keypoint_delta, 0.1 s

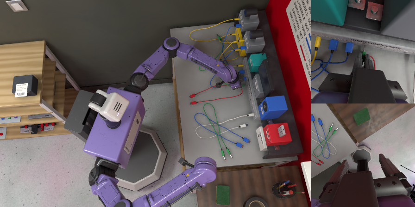R 111 1221 128, 0 100 0, -31 0 -95, 94. L 397 1492 668, 51 86 4, 7 0 -100, 11. Base. Camera 1528, -6 93 36, 100 7 0

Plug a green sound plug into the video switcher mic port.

R500500500 L508500500500500512502500490 B500500500
